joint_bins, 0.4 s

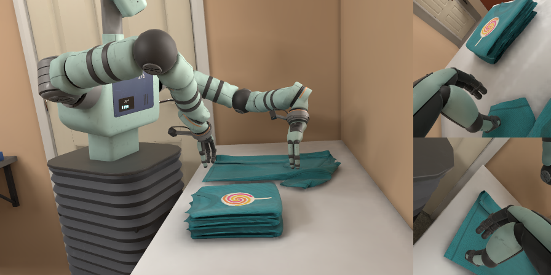R joints 107 25 -110 116 -129 21 -149, 288 94 64, 0 1 -100, -15 99 1, 31, tips 13 18 104, 18 61 106, 3 61 105. L joints 57 39 -37 79 106 -84 -18, 562 122 75, 1 0 -100, -24 97 0, 41, tips 12 -12 104, 18 -66 105, 4 -66 105. Torso joints 237. Base. Camera 821 -804 391, -49 84 -23, 87 49 -9

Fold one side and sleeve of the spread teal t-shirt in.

125 126 128 126 123 131 128 97 128 128 128 128 128 128 128 128 128 127 125 128 118 133 125 115 129 128 128 128 128 128 128 128 128 128 128 128 128 128
